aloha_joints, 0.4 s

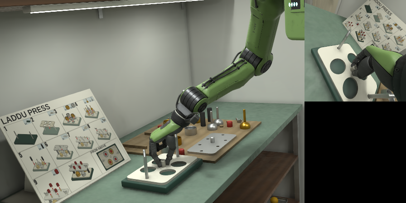R joints -27 38 107 -50 53, 344 -392 48, 2 -7 -100, 88 -47 4, 4, tips 12 36 124, 24 58 126, 5 52 124, -10 43 55. Torso joints 898. Base. Camera 881 785 521, -40 -89 -21, -90 42 -10
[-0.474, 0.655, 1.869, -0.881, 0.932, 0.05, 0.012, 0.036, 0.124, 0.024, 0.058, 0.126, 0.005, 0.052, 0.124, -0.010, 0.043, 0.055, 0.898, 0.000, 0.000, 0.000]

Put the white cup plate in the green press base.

[-0.486, 0.671, 1.901, -0.909, 0.953, 0.10, 0.011, 0.032, 0.124, 0.024, 0.061, 0.126, 0.005, 0.056, 0.124, -0.010, 0.043, 0.056, 0.898, 0.000, 0.000, 0.000]
